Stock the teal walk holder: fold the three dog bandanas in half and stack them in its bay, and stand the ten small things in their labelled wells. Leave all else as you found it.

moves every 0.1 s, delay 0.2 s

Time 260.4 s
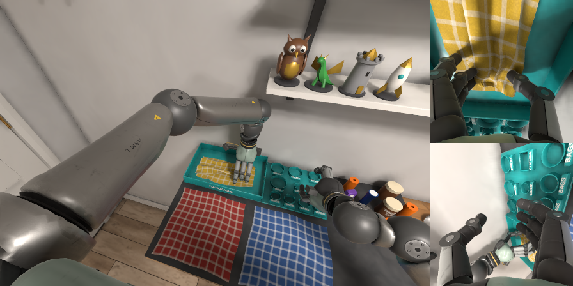C545 R583628332517557580471581449049t500466645i523533647m500533647r477533647e623618220 L534660370500600498527502596051t500518644i523431647m500450647r477446647e481560328

Lm500494500r500496500
Lm500495500r500496500
Lm500495500
Lm500495500
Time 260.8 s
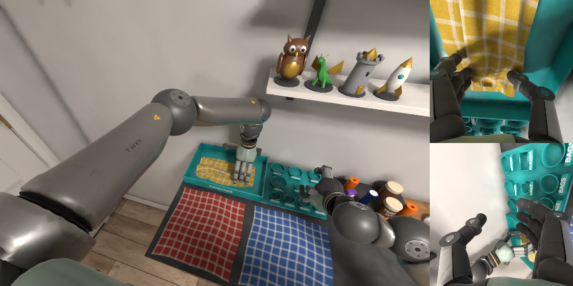C545 R583628332517557580471581449049t500466645i523533647m500533647r477533647e623618220 L534660370500600498527502596058t500518644i523431647m500443647r477439647e481560328

hold
hold
hold
Lm500496500r500497500
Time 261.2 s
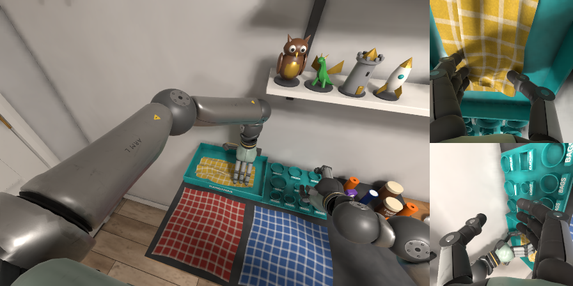C545 R583628332517557580471581449049t500466645i523533647m500533647r477533647e623618220 L534660370500600498527502596063t500518644i523431647m500438647r477436647e481560328

Lt500500501m500498501r500501502
Lm500498500r500501501
Lm500497500r500500501
Lr500498500
Lm500497500
Lm500497500r500497500
Lm500496499
Lm500496499r500497500
Lt500501500m500496499r500497500
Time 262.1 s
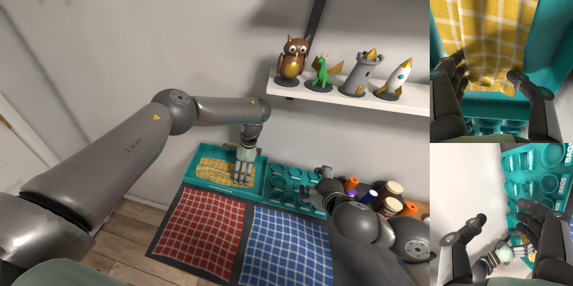C545 R583628332517557580471581449049t500466645i523533647m500533647r477533647e623618220 L534660370500600498527502596069t500518644i523431647m500431647r477433648e481560328

Lm500496499r500496499
Lt500500499m500497499r500496499
Lm500497499
hold
L499499499500500500500
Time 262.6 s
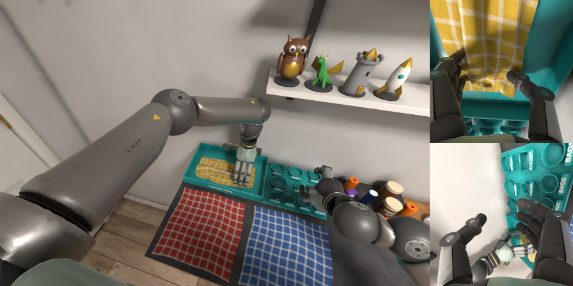C545 R583628332517557580471581449049t500466645i523533647m500533647r477533647e623618220 L534660370500600498527502596075t500518644i523431647m500425646r477428647e481560328

L498498499t500500501
L498496498
L497493498
L496490498
L496491499501500500500t500499500
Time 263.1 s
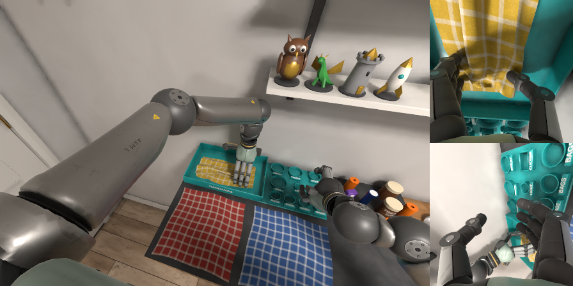C545 R583628332517557580471581449049t500466645i523533647m500533647r477533647e623618219 L534659370500600498527502596077t500517644i523431647m500423645r477426647e480559328

Lt500499499
hold
hold
L497498499t500508502m500504502r500501500
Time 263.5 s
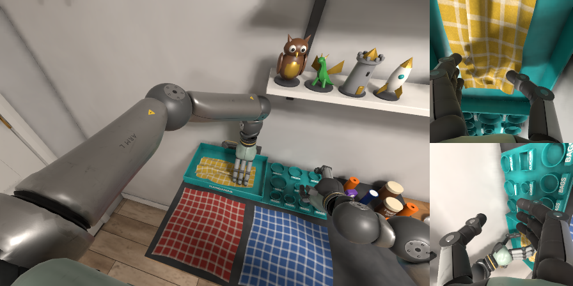C545 R583628332517557580471581449049t500466645i523533647m500533647r477533647e623618220 L533656370499600499527501596076t500516643i523431647m500423645r477426647e479557329

L494496499501500500500t500510502i500504500m500507501r500504500
L491494499501500499500i500507500m500511501r500507500
L489493498501500499500i500510500m500511500r500510500
L487494498i500511500m500511500r500510500
L486496498501500499500i500511500m500510500r500510500
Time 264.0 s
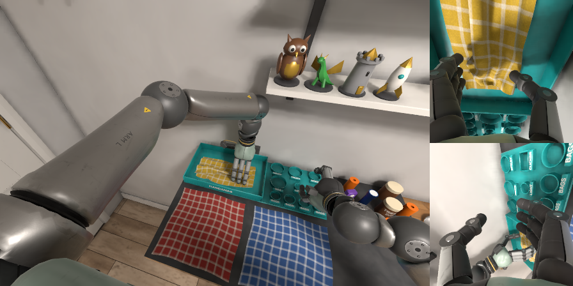C545 R583628332517557580471581449049t500466645i523533647m500533647r477533647e623618219 L531655370500600500527500596076t500524645i523434647m500430647r477431647e475556330

L485498498i500511500m500511500r500510500
L485499497500500500500i500511500m500511500r500510500
L484499497i500511500m500511500r500510500
L484499496499500500500i500511500m500511500r500510500
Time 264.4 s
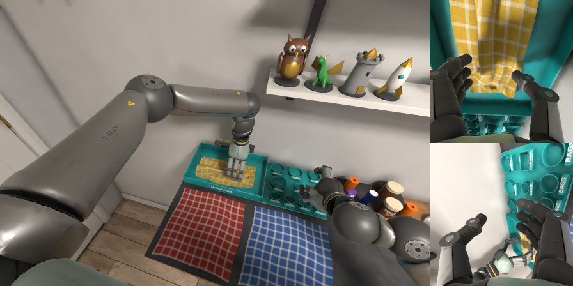C545 R583628332517557580471581449049t500466645i523533647m500533647r477533647e623618219 L526654369501600501527499596065t500526645i523447647m500443647r477443647e467554332

L486499496i500511500m500512500r500511500
L488499497i500512500m500512500r500511500
L490499497i500512500m500512500r500511500
L492500498i500512500m500512500r500511500
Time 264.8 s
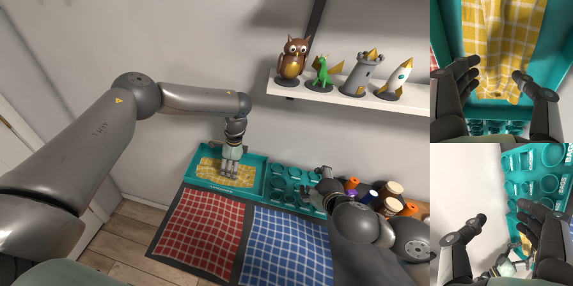C545 R584628332517557580471581449049t500466645i523533647m500533647r477533647e623618219 L520654368501600501527499596052t500526645i523460647m500457647r477455647e461553333

L496500498499500501500i500505500m500512500r500512500
Li500505500m500505500r500511500
L499499499500500500500m500505500r500506500
Lt500499500i500502500m500501500r500501500
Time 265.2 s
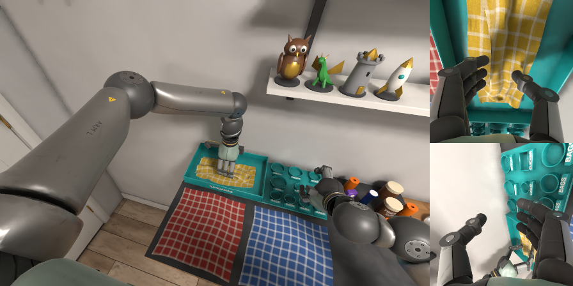C545 R584628332517557580471581449049t500466645i523533647m500533647r477533647e624618219 L517654368500600500527500596038t500526645i523473647m500471647r477468647e458553333

Li500501500m500503500r500502500
hold
hold
L500499499
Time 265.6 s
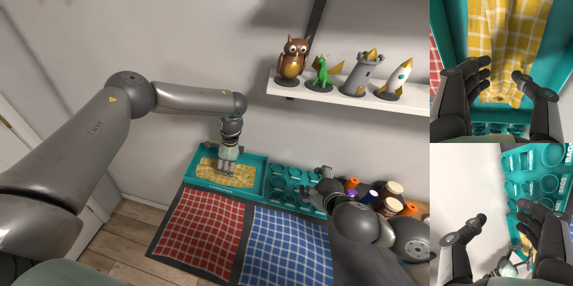C545 R583628332517557580471581449049t500466645i523533647m500533647r477533647e623618219 L517654368500600500527500596034t500526645i523475647m500474647r477474647e458553333

hold
L500500499
hold
hold
hold
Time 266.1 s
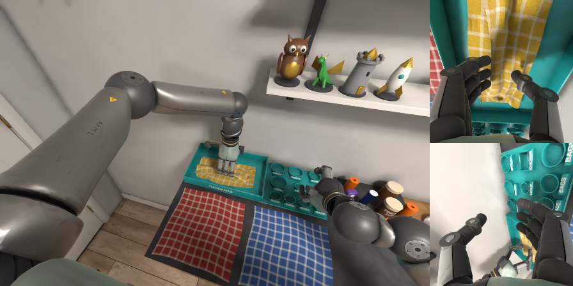C545 R583628332517557580471581449049t500466645i523533647m500533647r477533647e623618219 L517654368500600500527500596032t500526645i523475647m500476647r477475647e458553333

L499500499
L499502499
L499504499499500500500
L498504499
L498504500
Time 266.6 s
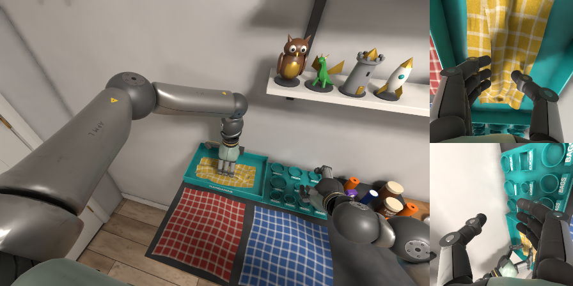C545 R584628332517557580471581449049t500466645i523533647m500533647r477533647e623618219 L517654368500600500527500596032t500526645i523475647m500476647r477475647e459553333

L499503501
L501502502499500500500
L501501504
L502500507
